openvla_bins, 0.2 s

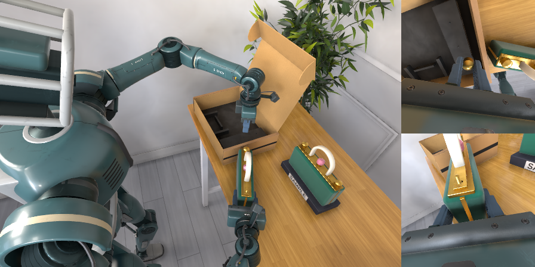R 150 209 789, 12 -49 86, 99 7 -10, 52. L 172 -26 880, 3 68 73, -15 73 -67, 21. Base. Camera 777, -2 -68 -73

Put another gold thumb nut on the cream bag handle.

128 128 128 128 128 128 97 114 150 107 128 127 127 0 128 128 128
